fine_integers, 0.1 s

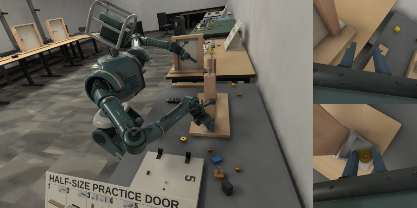R 522 -102 787, 36 35 -86, 69 -72 0, 28. L 374 553 935, 70 31 -65, 41 -91 1, 38. Base. Camera 567 -900 1378, -32 82 -48, 95 29 -14
52187,-10206,78685,-26527,-10583,-7147,2830,37400,55297,93460,-26410,-5760,-12282,3757,0,0,0

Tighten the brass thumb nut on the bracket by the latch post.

52108,-10273,78582,-28286,-6760,-7667,2047,37398,55302,93472,-26410,-5760,-12286,3758,-11,-7,-2
